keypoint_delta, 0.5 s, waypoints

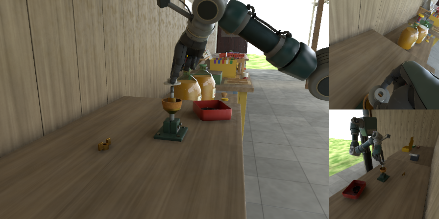R 25 102 708, -31 95 1, -1 -1 100, 16, tips 15 25 125, 15 68 126, 7 45 63, -10 43 56, -22 42 51. Camera 269, 0 26 96, 100 -1 0

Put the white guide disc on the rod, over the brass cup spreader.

R500507499500500514500500484t501517495i501483495m500500500r500500500l500500500
